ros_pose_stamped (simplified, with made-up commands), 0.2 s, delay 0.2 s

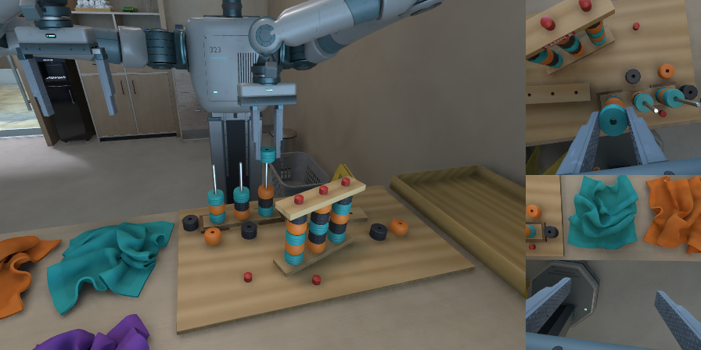R 434 -358 312, 0 0 -100, 0 -100 0, 128. L 479 68 209, 14 1 -99, 14 -99 0, 39. Base. Camera 1102 -14 495, -87 10 -48, 11 99 2
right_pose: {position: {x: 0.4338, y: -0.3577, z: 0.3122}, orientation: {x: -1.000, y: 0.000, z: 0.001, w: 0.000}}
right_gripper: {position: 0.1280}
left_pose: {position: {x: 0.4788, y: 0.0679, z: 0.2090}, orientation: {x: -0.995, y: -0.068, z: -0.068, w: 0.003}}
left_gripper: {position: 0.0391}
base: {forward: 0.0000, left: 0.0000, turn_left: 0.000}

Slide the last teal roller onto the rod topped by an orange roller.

right_pose: {position: {x: 0.4337, y: -0.3576, z: 0.3122}, orientation: {x: -1.000, y: 0.000, z: 0.000, w: 0.000}}
left_pose: {position: {x: 0.4789, y: 0.0676, z: 0.1999}, orientation: {x: -0.995, y: -0.068, z: -0.069, w: 0.003}}
left_gripper: {position: 0.0292}
base: {forward: 0.0001, left: -0.0001, turn_left: 0.000}
